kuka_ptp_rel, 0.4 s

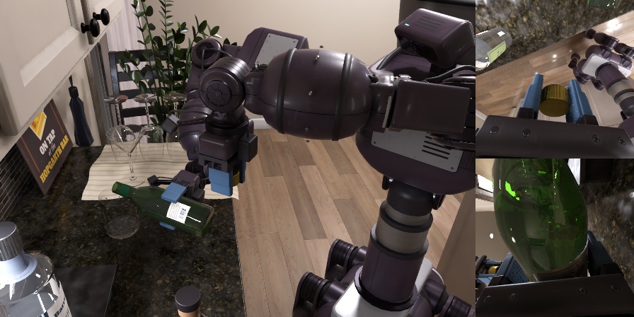R joints 48 91 -83 116 -73 -45 56, 567 -387 127, 94 34 1, 6 -14 -99, 73. L joints 117 13 -84 56 -67 91 168, 599 -175 324, 0 1 -100, -98 -21 0, 33. Torso joints 266. Camera 1017 197 710, -65 -55 -52, -65 76 0

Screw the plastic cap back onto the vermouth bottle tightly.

R: GRIP(62.9)
L: GRIP(0.0)
